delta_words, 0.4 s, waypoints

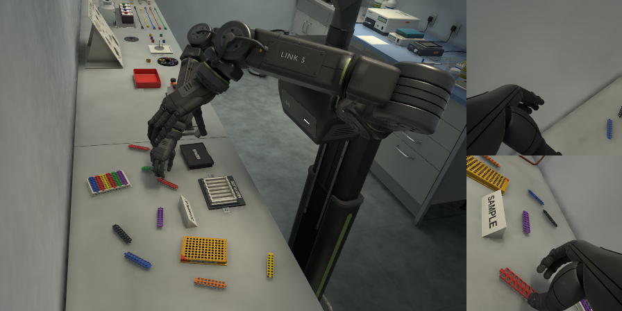R -134 756 972, 0 100 0, -47 0 -88, 28, tips 13 19 105, 20 60 105, 5 60 105, -8 34 56, -18 33 50. L -59 380 609, 0 100 0, 93 0 38, 81, tips 13 10 103, 18 -89 104, 3 -90 105, -11 -90 102, -24 -88 86. Base. Camera 810, 7 56 82, 99 -12 0

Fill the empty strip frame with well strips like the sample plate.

R right 1 down 33 near 1 tipnear 1 close 1t500500500i500500500m500500500r500500499l500500500 L right 0 tipaway 0 B500500500
